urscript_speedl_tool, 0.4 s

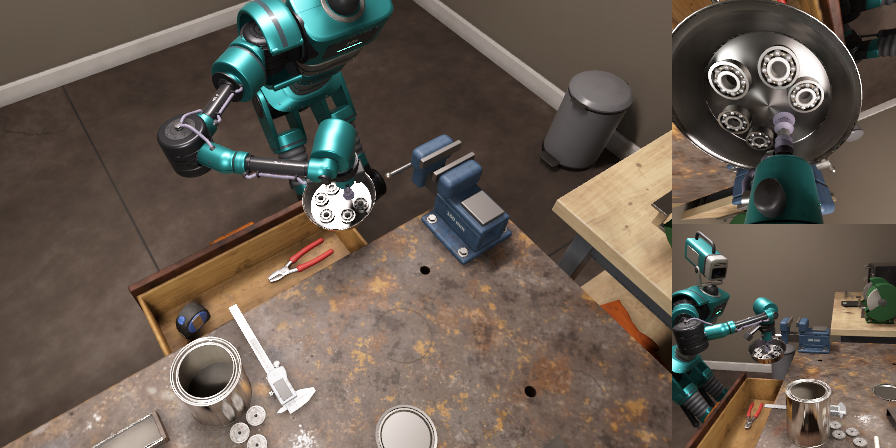R 28 840 676, 16 98 15, -28 -10 96, 0. Camera 896, 0 81 58, 100 0 0

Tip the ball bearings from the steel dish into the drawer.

speedl(in_tool([0.018, 0.051, 0.017, -0.33, -0.64, 0.02]), a=5)
rq_move(255)
